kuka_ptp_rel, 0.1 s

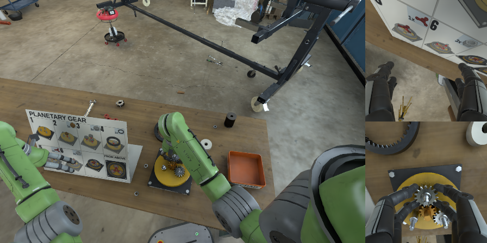R joints -22 -28 75 59 131 134 -89, 427 -56 61, 0 0 -100, -48 -88 0, 29, tips 19 -22 146, 18 23 145, -18 20 145, -18 -20 145. L joints 32 -9 75 47 59 -146 117, 451 432 127, 0 0 -100, 0 -100 0, 126, tips 18 74 147, 18 -74 147, -18 -74 147, -18 74 147. Torso joints 776. Base. Head -13 53. Camera 105 -15 755, 59 -14 -80, -23 -97 0

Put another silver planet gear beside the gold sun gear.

R: GRIP(32.5)
R: SET_thumb({thumb_x 0.1, thumb_y -2.1, thumb_z 0.1})
R: SET_index({index_x 0.0, index_y 1.8, index_z 0.2})
R: SET_middle({middle_x 0.0, middle_y 1.5, middle_z 0.2})
R: SET_ring({ring_x 0.0, ring_y -1.7, ring_z 0.2})
